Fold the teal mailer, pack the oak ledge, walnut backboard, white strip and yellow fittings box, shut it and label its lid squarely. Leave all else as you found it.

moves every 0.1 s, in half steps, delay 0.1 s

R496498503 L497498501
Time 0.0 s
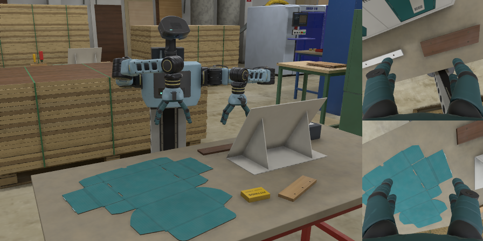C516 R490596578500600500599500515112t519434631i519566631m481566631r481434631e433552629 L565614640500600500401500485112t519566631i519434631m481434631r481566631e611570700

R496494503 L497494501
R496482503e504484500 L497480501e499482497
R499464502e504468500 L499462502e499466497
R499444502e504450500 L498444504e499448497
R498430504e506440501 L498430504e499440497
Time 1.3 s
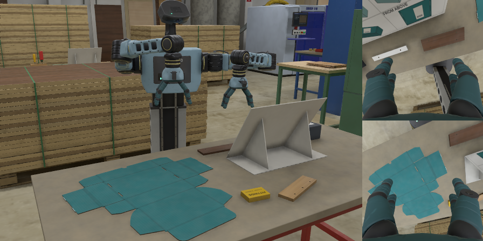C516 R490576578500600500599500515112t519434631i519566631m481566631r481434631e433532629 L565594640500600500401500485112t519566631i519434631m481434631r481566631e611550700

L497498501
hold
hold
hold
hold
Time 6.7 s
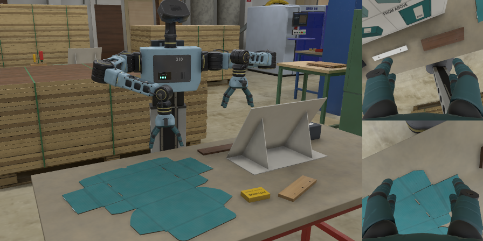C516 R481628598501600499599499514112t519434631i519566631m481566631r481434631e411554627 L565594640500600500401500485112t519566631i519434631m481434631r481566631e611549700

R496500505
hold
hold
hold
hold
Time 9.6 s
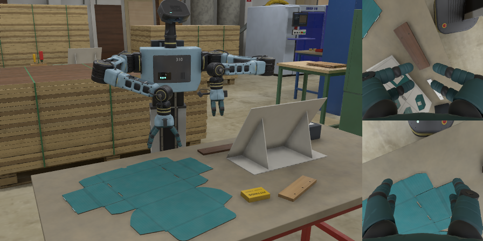C516 R480628599500600500599500515112t519434631i519566631m481566631r481434631e411554627 L540610637507600494518505598028t519523609i519478609m481478609r481522609e603555676

R499498502 L454526503502596492500i500497501m500497501r500503501
L455528506502596492500
L455526506502596492500
L455526507502596492500
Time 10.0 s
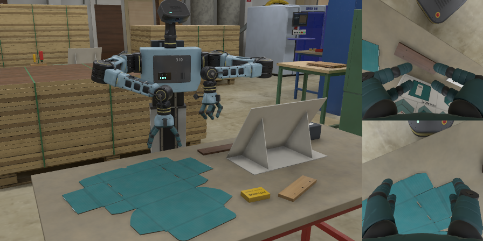C516 R480628599500600500599500515112t519434631i519566631m481566631r481434631e411554627 L533614637508599492566501575033t519525610i519476609m481476609r481524609e599556671

L455526507502596490500e472506465
L455526507502598490500e470500464
L456526508502598490500
L456526508502596490500
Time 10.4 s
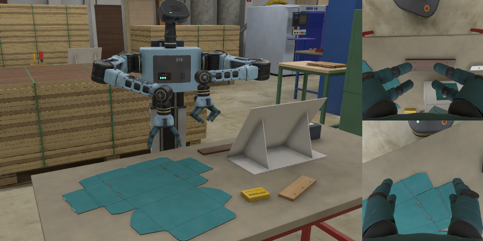C516 R480628599500600500599500515112t519434631i519566631m481566631r481434631e411554627 L526619638508599489595496530034t519525610i519475610m481475610r481525610e594557665

L456526508502596490500
L457526511502596490500
L457526511502596490500
L458526514503596488500
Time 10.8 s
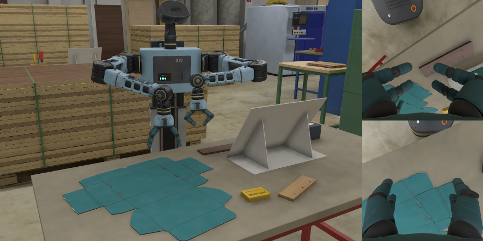C516 R480628599500600500599500515112t519434631i519566631m481566631r481434631e411554627 L519623639507599487597490477034t519525610i519475610m481475610r481525610e589558660

L459526512501596487500e467496471
L458526514501596487500e463496471
L459524512501596489500e464492474
L460524514501592489500
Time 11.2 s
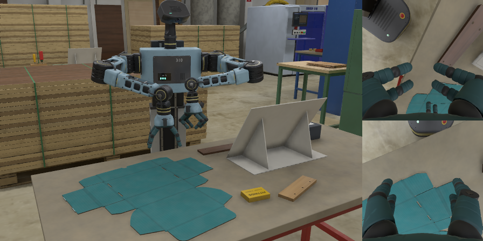C516 R480628598500600500599500515112t519434631i519566631m481566631r481434631e411554627 L513628641506599485571485431034t519525610i519475610m481475610r481525610e583558655

L463522514501588489500
L468520512502574492500
L473514510501560494500
L481510507500542496500
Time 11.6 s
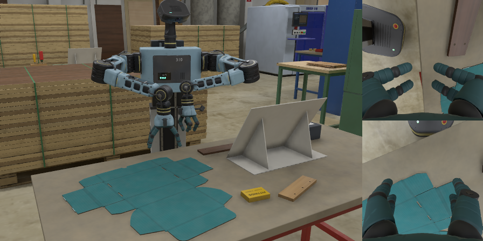C516 R480628599500600500599500515112t519434631i519566631m481566631r481434631e411554627 L507631642504598483531483406034t519525610i519475610m481475610r481525610e578557652

L489506506499528497500
L494504504501516498500
hold
L499500502500502500500
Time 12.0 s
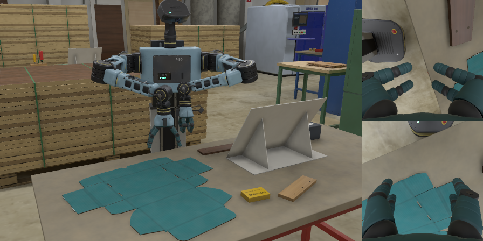C516 R480628599500600500599500515112t519434631i519566631m481566631r481434631e411554627 L505632643503598483515482403034t519525610i519475610m481475610r481525610e576557651

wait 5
L501498503
hold
hold
hold
hold
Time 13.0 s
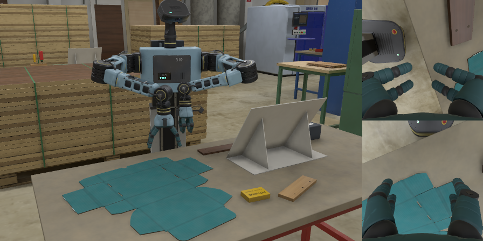C516 R480628599500600500599500515112t519434631i519566631m481566631r481434631e411554627 L505632643503598483515482403034t519525610i519475610m481475610r481525610e577557651

B502496503
B505488508
L497500501 B509479514
B512471519
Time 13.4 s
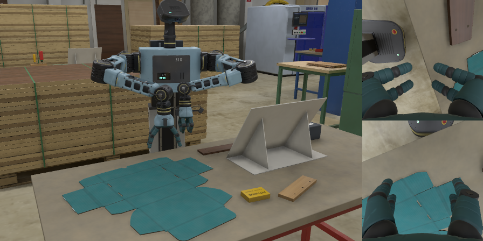C516 R480628597500600500599500516112t519434631i519566631m481566631r481434631e410554625 L504632642503598482516482403034t519525610i519475610m481475610r481525610e575557651

B516464524
B519457529
B522451533
B524445537
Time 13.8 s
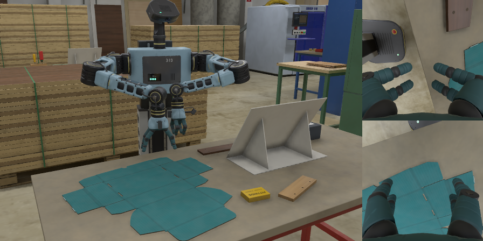C516 R474628587500600500597500524112t519434631i519566631m481566631r481434631e404554612 L494632634504598483523482404034t519525610i519475610m481475610r481525610e567557649

B527441540
B529437542
B530435543
B530434544
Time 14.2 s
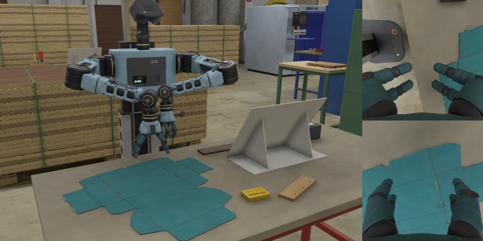C516 R466628569500600500593500536112t519434631i519566631m481566631r481434631e392554582 L480632618506598484536482408034t519525610i519475610m481475610r481525610e548557642

B530434545
B530435544
B529437542
B527440540
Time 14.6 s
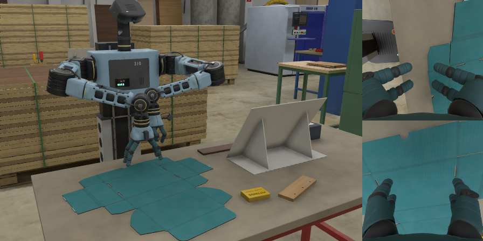C516 R461628554500600500588500547112t519434631i519566631m481566631r481434631e387554561 L469632604508598484546482413034t519525610i519475610m481475610r481525610e536557636

B525445537
B522450534
B520456530
B516463525
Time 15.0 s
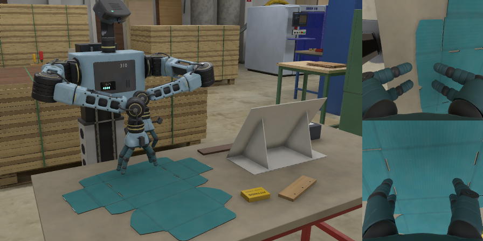C516 R457628537500600500582499557112t519434631i519566631m481566631r481434631e384554533 L460632588510598486556482419034t519525610i519475610m481475610r481525610e522557627

B513471519
B509479514
B506487509
hold
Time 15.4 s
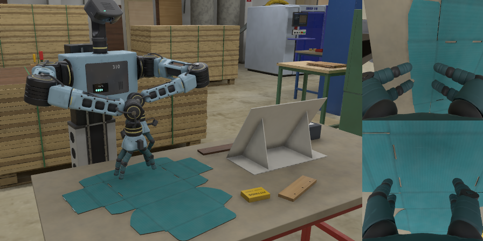C516 R457628530500600500580499560112t519434631i519566631m481566631r481434631e383554523 L458632581511598486559482421034t519525610i519475610m481475610r481525610e517557623

hold
hold
hold
hold
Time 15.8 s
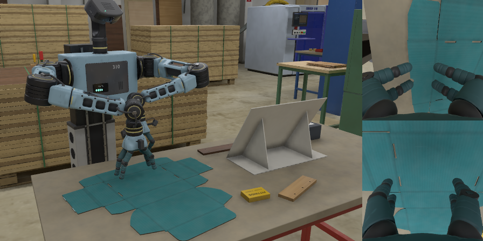C516 R457628531500600500580500560112t519434631i519566631m481566631r481434631e383554523 L458632582511598486559482421034t519525610i519475610m481475610r481525610e517557623

R497516501
R498532504 L498500504
R497554507 L499500506
R497568507 L501500507500502500500
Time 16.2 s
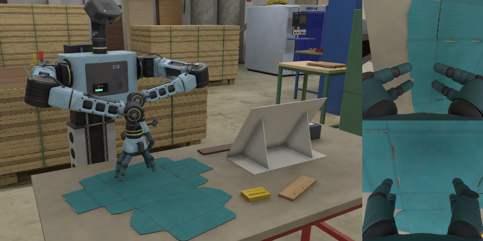C516 R457632531500600500580500560112t519434631i519566631m481566631r481434631e384556523 L458632582511598486559482421034t519525610i519475610m481475610r481525610e517557623

R497566507500502500500
R496554505
R496538503
R497528501
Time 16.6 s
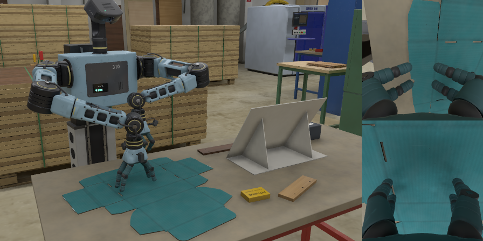C516 R457641531500600501580500560112t519434631i519566631m481566631r481434631e385560524 L458633582510598486559482421034t519525610i519475610m481475610r481525610e517557623

R499516502
hold
L499500502
hold
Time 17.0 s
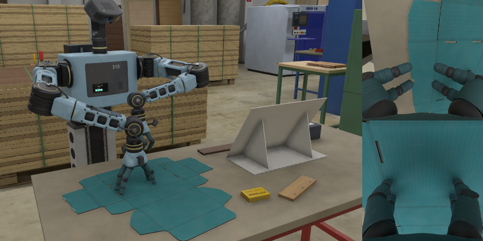C516 R457643531500600500580500559112t519434631i519566631m481566631r481433631e385562524 L458632582511598486559482421034t519525610i519475610m481475610r481525610e517557623

hold
R499506502
R499512502
R499518502
R499522502r500501501
R497522501t500502501r500502501
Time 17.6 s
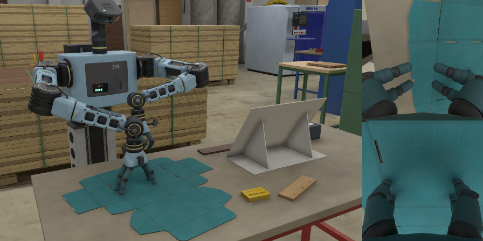C516 R457644531500600500580500559112t519433630i519566631m481566631r481432630e385562524 L458632582511598486559482421034t519525610i519475610m481475610r481525610e517557623

R497524501
Rr500503501
R497524501t500503501
Rr500504501
hold
Rt500504501
Rt500504502r500504502
